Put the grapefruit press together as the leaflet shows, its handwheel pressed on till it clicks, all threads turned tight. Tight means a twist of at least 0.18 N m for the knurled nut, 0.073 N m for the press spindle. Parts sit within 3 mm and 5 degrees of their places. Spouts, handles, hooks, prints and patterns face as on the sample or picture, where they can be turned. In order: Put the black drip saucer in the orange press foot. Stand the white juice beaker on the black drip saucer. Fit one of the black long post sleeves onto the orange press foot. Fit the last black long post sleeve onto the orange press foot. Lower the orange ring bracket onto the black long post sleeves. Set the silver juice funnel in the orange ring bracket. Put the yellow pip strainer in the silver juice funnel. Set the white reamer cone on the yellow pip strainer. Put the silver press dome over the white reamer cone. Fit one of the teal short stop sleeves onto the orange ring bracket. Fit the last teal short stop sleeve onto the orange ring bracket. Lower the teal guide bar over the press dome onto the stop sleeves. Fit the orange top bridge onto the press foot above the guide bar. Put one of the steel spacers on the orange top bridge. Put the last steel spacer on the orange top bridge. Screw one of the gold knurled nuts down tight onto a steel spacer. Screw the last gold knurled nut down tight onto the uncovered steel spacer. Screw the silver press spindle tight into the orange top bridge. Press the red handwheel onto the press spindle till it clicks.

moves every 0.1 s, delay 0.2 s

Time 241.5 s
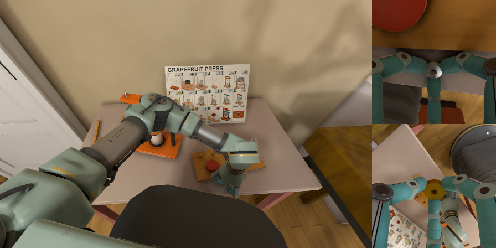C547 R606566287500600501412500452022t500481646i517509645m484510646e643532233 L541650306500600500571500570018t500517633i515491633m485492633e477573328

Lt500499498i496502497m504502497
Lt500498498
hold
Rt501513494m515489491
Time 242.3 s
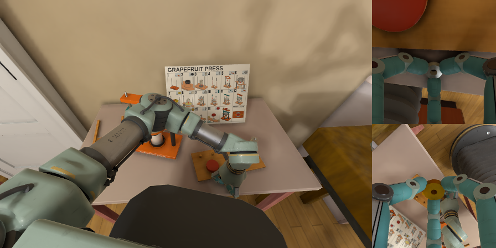C547 R606566287500600501412500452022t500481646i517509645m483509646e643532233 L541650306500600500571500570016t500516632i514492632m487492632e477573328

L499487500
L498485501
L494479507
L488471514
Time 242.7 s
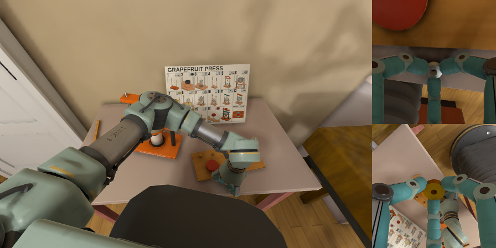C547 R606566287500600501412500452022t500481646i517509645m483509646e643532233 L541648306500600500571500570016t500516632i514492632m487492632e477571329

L475459519500499500500e472475512
L462451520500498500500e460468514
L453445521500497500500
L450442521500497500500
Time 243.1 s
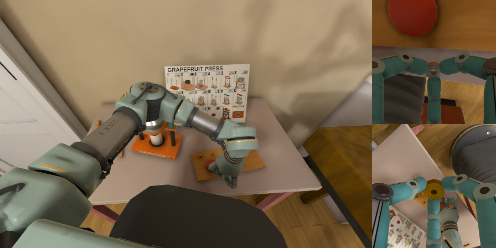C547 R606566287500600501412500452022t500481646i517509645m483509646e643532233 L536638311500600500571500571016t500516632i514492632m487492632e472565331

L451441522500497501500
L452440522500497501500
L452441522500497501500
L452441522500497500500
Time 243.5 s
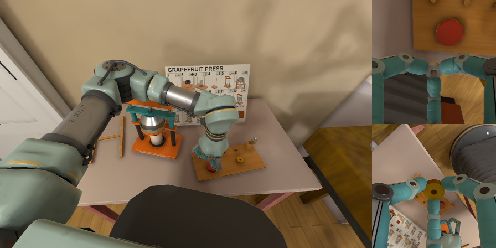C547 R606566287500600501412500452022t500481646i517509645m483509646e643532233 L521619318500600501568499573016t500516632i514492632m487492632e455552335

L452441522500497500500
L452441522500497500500
L452441522500497500500
L451441522500497501500
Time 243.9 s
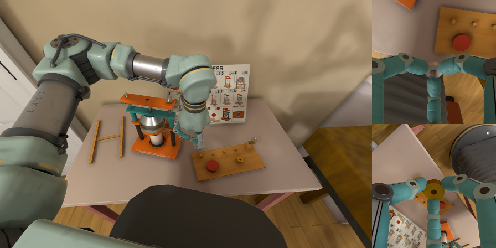C547 R606566287500600501412500452022t500481646i517509645m483509646e643532233 L505599326500600501565499576016t500516632i514492632m487492632e437538334

L450443523500496501500
L448446525500494501500
L444454529500490500500
L439463533500487500500
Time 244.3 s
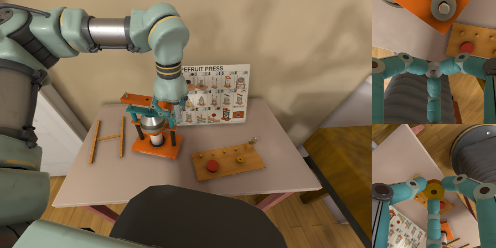C547 R606566287500600501412500452022t500481646i517509645m483509646e643532233 L489580334500600501562500578016t500516632i514492632m487492632e421525327

L435476536500483500500
L434485538500481500500
L435493538501479501500
L439498536501479501500
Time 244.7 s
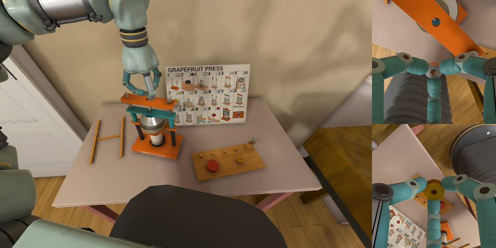C547 R606566287500600501412500452022t500481646i517509645m483509646e643532233 L469568346500600500549500587016t500516632i514492632m487492632e406519318

L453506527501484501500
L469512517500489500500
L485512508
hold
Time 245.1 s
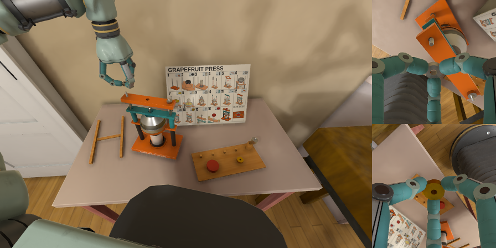C547 R606566287500600501412500452022t500481646i517509645m483509646e644532233 L450568357500600501529499596016t500516632i514492632m487492632e397520312

hold
L500499499501500501500
hold
hold
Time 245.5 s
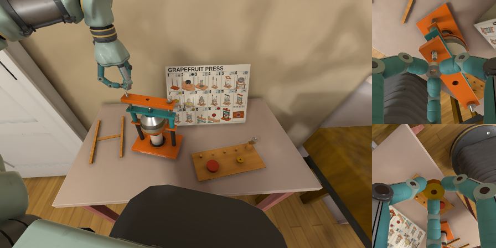C547 R606566287500600501412500452022t500481646i517509645m483509646e644532233 L447571359500600500526500597016t500516632i514492632m487492632e395522312

hold
Rt501513494i485492493m516490491
hold
L500498498
hold
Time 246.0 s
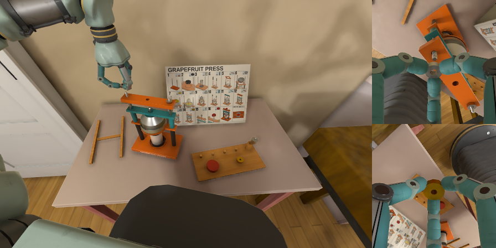C547 R606566287500600501412500452022t500481646i517509646m483509646e643532233 L447571359499600501526499596016t500516632i514492632m487492632e395522312

Li497503498m503503498
L500499499
hold
hold
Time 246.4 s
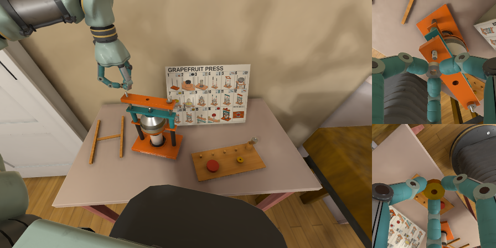C547 R606566287500600501412500452022t500481646i518509646m484510646e643532233 L448571359499600501526499596016t500516632i514492632m486493632e395522312

L499506499501500499500
L499513500
L499516500
L499514500
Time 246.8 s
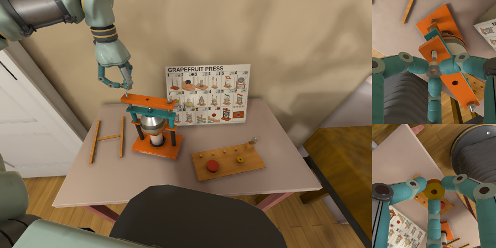C547 R606566287500600501412500452022t500481646i518509646m484510646e643532233 L448571359499600501526499596016t500516632i515492632m486494632e395522312

L500510500
L500509499
hold
hold
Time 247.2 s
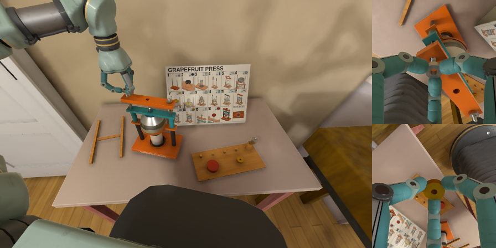C547 R606566287500600501412500452022t500481646i518509646m484510646e644532233 L448577359500600502526498596016t500516632i515492632m486494632e394526312

hold
Rt501513494i484493492m515489492
hold
Li496501498m503501499
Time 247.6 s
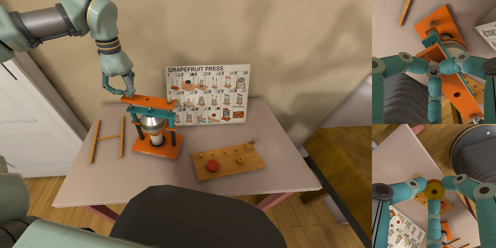C547 R606566287500600501412500452022t500481646i518509646m484510646e643532233 L448578359500600502526498596016t500516632i515492632m486494632e394527313

L499501499
L499504499501499499500
L499507499
L499509499
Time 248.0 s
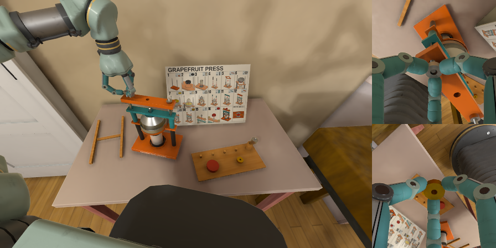C547 R606566287500600501412500452022t500481646i517510646m483509646e643532233 L448579359500600502526498596016t500516632i514492632m486493632e394527313

L499507499501500500500
hold
hold
hold
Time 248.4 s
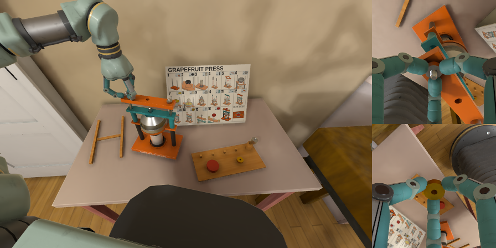C547 R606566287500600501412500452022t500481646i517510646m483509646e644532233 L448581359501600503525497597016t500516632i514492632m486493632e393529313

Li497503498m504501498
Rt501513494i485491492m516491491 Lt500499499i498501499m502500499
Lt500501500i500499500m499500500
Lt500502500i501499500m498499500
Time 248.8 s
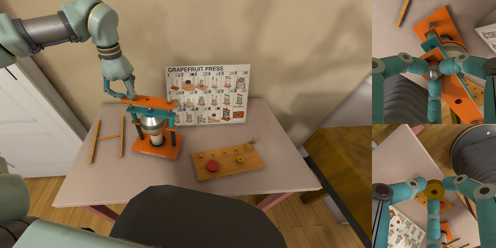C547 R606566287500600501412500452022t500481646i517510646m483509646e643532233 L448582359500600503525497597016t500516632i514492632m486493632e393529313

Lt500503500i503498500m497499500
Lt500504500i504498500m496498500
Lt500505500i506497500m494496500
Lt500504500
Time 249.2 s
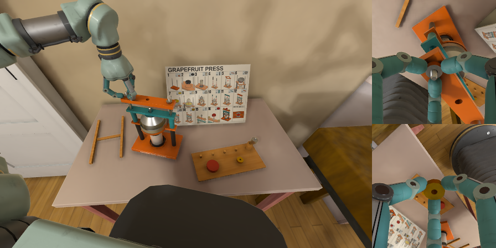C547 R606566287500600501412500452022t500481646i518509646m484510646e643532233 L448582359500600503525497597021t500519632i516491632m484492632e393529313

Lm497497501
hold
Li501499501m499498501
L499494499
L499485498
L500477498
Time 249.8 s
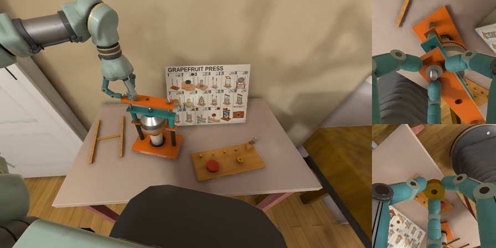C547 R606566287500600501412500452022t500481646i518509646m484510646e643532233 L448582359500600503525497597031t500524632i521488632m480489632e393529313

L500474498
L500480499i499500500
L499488499
L499495499
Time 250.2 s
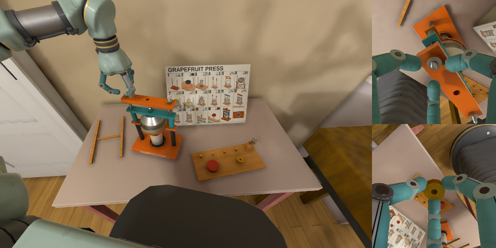C547 R606566287500600501412500452022t500481646i518509646m484510646e644532233 L448576359500600503525497597033t500524632i522488633m479488633e393526312

hold
Rt501513494i484493492m514489491
hold
R498499500500498500500 L499497498500498500500t500505500i505498500m496498500
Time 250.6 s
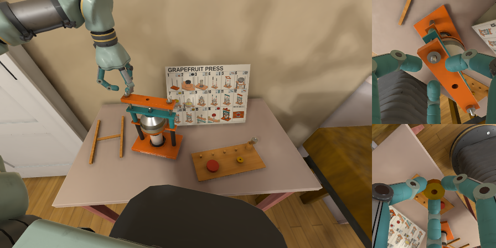C547 R606566287500600501412500452022t500481646i518509646m484510646e643532233 L448573359500600503525497597032t500524632i521488633m479488633e394524312

R492499506500489500500 L496490493500489500500t500509501i508496501m493496501
R484498513500478500500 L491484485500479499500
R476498519500468500500 L481483471499470499500
R472498522500462499500 L472487456499466499500
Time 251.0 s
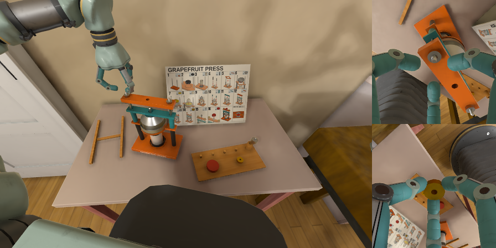C547 R606566288500600501414500449022t500481646i517510646m483509646e643532233 L447572358500600503523497597040t500529633i524486633m476486633e394524311

R470498524501460499500 L465491446498463499500
R470498524501459500500t501513494i485491492m515491492 L463492441498462499500m499500500
R470498524501459500500 L464492441498462499500
R471499524500459500500 L467493445498464500500
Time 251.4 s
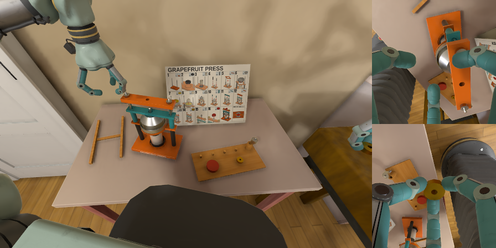C547 R599566294500600500436500423022t500481646i517510646m483509646e640528243 L441568349500600503491497600049t500533633i528484634m472484634e384524303

R471499524500459500500 L473494454498470500500
R472499525500459500500 L480495465499478500500
R472499525500460500500 L488497479499487500500
R472499525501460500500
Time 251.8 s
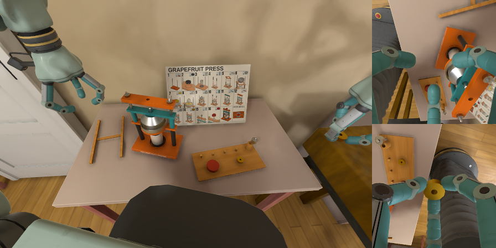C547 R589566303500600501479501402022t500481646i517509646m483509646e636524255 L430566330500600501450499587049t500533633i528484634m472484634e373530290

R472499524501460500500
R472498524501459500500
R471498523500459500500
R472498522500460500500
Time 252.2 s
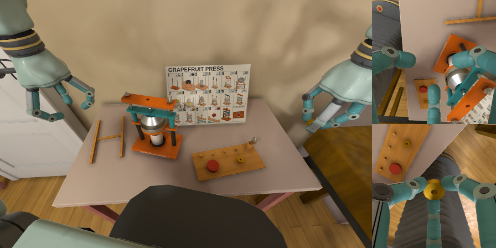C547 R578566312500600501532501405022t500481646i517509646m483509646e629521265 L426565323500600501437500578049t500533633i528484634m472484634e371531287

R476499519500466500500
R482499515501473500500
R490499509501484500500
hold
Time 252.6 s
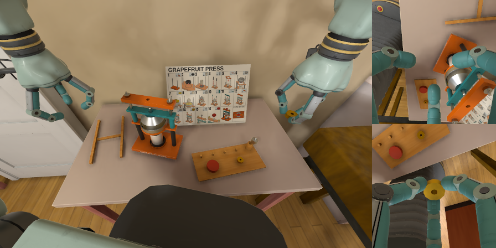C547 R569565320500600500571500429022t500481646i517509646m483509646e622517275 L426565323500600500437500578049t500533633i528484634m472484634e371531286

hold
hold
hold
Rt501513494i484493492
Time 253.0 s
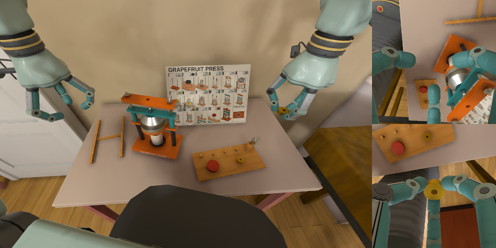C547 R566565323500600501580500440022t500481646i517509646m483509646e619517277 L426565323500600500437500578049t500533633i528484634m472484634e371531286

R501499498
R502499498
hold
hold
hold
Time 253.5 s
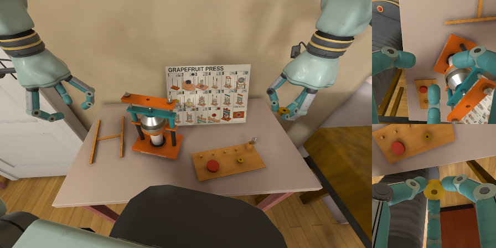C547 R566566323500600501580500440022t500481646i517510646m483509646e619517277 L426565323500600500437500578049t500533633i528484634m472484634e371531286

hold
B500504504
B498515513
B496529526
L494500499 B494543539
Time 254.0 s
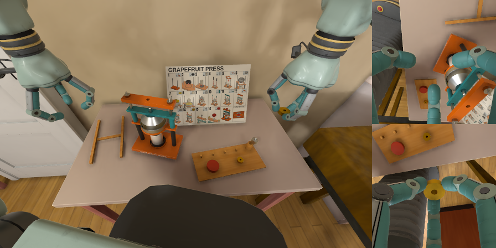C547 R566566323500600501580501440022t500481646i517510646m483509646e619517277 L425565323500600500437500578049t500533633i528484634m472484634e370531287

B493552548
B492558553
B492558553
B492554550
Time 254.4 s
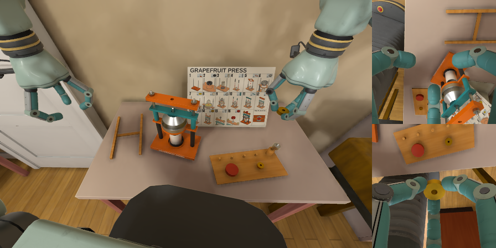C547 R565566323500600501580501440022t500481646i517510646m483509646e617516277 L424565323500600500437500578049t500533633i528484634m472484634e368532286

B493545542
B495534531
B498519518
Rt501513494i484491492
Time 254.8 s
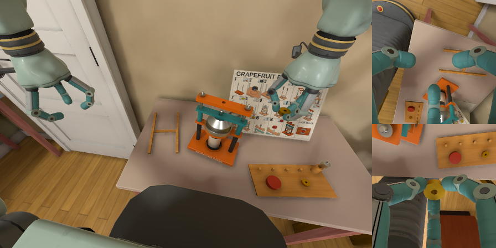C548 R567565322501600501580500440022t500481646i517510646m483509646e622517276 L426566323501600500437500578049t500533633i528484634m472484634e373531286

hold
hold
hold
hold
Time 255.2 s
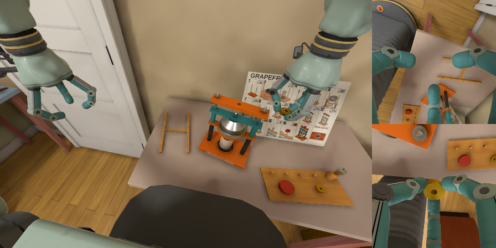C547 R568566323500600501580500440022t500481646i517509646m483509646e621517276 L427565323500600500437500578049t500533633i528484634m472484634e372531287

hold
hold
hold
hold
